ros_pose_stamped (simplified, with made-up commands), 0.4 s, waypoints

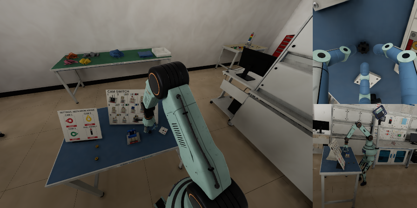R 465 -55 45, 1 0 -100, 46 -89 1, 34, tips 0 -25 147, 22 13 147, -22 12 147. Base. Camera 41 164 748, 61 -41 -68, -56 -83 0
pose: {position: {x: 0.4646, y: -0.0552, z: 0.0447}, orientation: {x: 0.971, y: 0.239, z: 0.003, w: 0.002}}
gripper: {position: 0.0345}
thumb: {thumb_x: 0.0000, thumb_y: -0.0253, thumb_z: 0.1465}
index: {index_x: 0.0219, index_y: 0.0125, index_z: 0.1468}
middle: {middle_x: -0.0218, middle_y: 0.0124, middle_z: 0.1469}
base: {forward: 0.0000, left: 0.0000, turn_left: 0.000}

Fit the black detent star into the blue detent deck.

pose: {position: {x: 0.4620, y: -0.0554, z: 0.0148}, orientation: {x: 0.972, y: 0.234, z: 0.003, w: 0.002}}
gripper: {position: 0.0343}
thumb: {thumb_x: 0.0000, thumb_y: -0.0254, thumb_z: 0.1465}
index: {index_x: 0.0220, index_y: 0.0126, index_z: 0.1468}
middle: {middle_x: -0.0219, middle_y: 0.0125, middle_z: 0.1469}
base: {forward: 0.0001, left: 0.0000, turn_left: 0.000}
